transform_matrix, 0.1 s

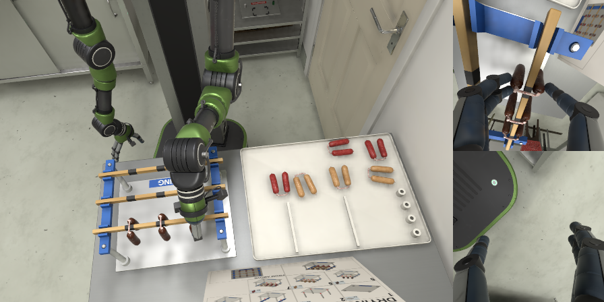R 146 -272 482, 14 -10 -99, 81 -57 17, 126, tips 0 -75 146, 12 74 147, -12 74 147. L 585 198 970, 3 -15 -99, 90 43 -4, 52, tips 0 35 145, 12 -35 147, -12 -32 147. Base. Camera 845 383 1820, -48 -13 -87, -16 98 -6
right matrix: 0.575 0.806 0.140 0.146 0.818 -0.567 -0.096 -0.272 0.002 0.169 -0.986 0.482; gripper: 0.126; thumb: 0.000 -0.075 0.146; index: 0.012 0.074 0.147; middle: -0.012 0.074 0.147
left matrix: -0.429 0.903 0.027 0.585 0.891 0.428 -0.151 0.198 -0.148 -0.041 -0.988 0.970; gripper: 0.052; thumb: 0.000 0.035 0.145; index: 0.012 -0.035 0.147; middle: -0.012 -0.032 0.147
base: 0.000 0.000 0.000

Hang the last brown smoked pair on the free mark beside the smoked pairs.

right matrix: 0.575 0.806 0.140 0.146 0.818 -0.567 -0.096 -0.272 0.002 0.169 -0.986 0.483
left matrix: -0.429 0.903 0.027 0.585 0.891 0.428 -0.151 0.198 -0.148 -0.041 -0.988 0.971; gripper: 0.055; thumb: 0.000 0.037 0.145; index: 0.012 -0.038 0.147; middle: -0.012 -0.035 0.147
